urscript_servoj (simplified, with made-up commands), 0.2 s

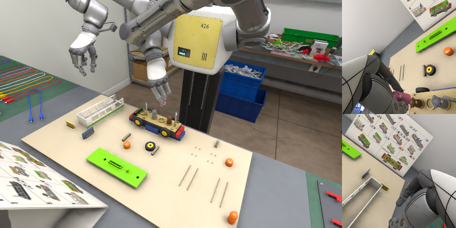R joints 113 101 -112 132 -109 54 -118, 470 -325 185, 0 0 -100, 100 0 0, 14, tips 15 30 134, 16 72 135, 7 47 80, -11 43 71. L joints 117 22 -102 106 -88 98 -54, 451 24 151, -13 33 -93, -85 -52 -7, 6, tips 16 -34 134, 17 -65 136, 7 -48 68, -11 -47 60. Torso joints 650. Base. Camera 943 293 505, -73 -35 -59, -47 88 6
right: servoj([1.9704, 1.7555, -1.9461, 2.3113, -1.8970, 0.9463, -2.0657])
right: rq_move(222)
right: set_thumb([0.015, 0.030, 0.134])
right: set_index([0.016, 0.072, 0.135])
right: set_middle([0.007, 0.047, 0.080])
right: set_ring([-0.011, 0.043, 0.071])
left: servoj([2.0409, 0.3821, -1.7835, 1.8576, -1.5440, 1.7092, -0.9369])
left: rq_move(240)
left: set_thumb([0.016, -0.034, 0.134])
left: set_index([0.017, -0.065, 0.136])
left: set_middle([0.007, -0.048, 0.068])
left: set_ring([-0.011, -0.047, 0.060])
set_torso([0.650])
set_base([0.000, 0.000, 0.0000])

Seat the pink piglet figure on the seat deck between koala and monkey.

right: servoj([1.9711, 1.7553, -1.9455, 2.3129, -1.8974, 0.9470, -2.0637])
right: rq_move(221)
left: servoj([1.9792, 0.3222, -1.8176, 1.8333, -1.5969, 1.6782, -0.8859])
left: rq_move(255)
left: set_thumb([0.017, -0.045, 0.131])
left: set_index([0.019, -0.054, 0.132])
set_base([0.000, 0.000, -0.0002])
